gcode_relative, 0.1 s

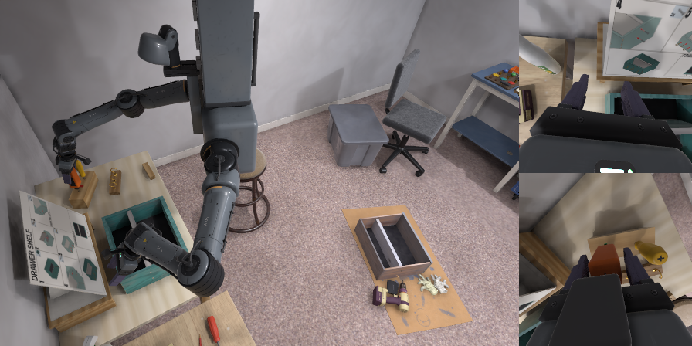R 721 -204 1065, 25 -3 -97, -11 -99 0, 64. L 451 362 1116, 63 13 -77, 21 -98 0, 60. Base. Camera 94 968 2222, -16 -67 -72, -98 18 5

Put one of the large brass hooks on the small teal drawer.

T1 G91 G1 X0.2 Y-0.1 Z14.6
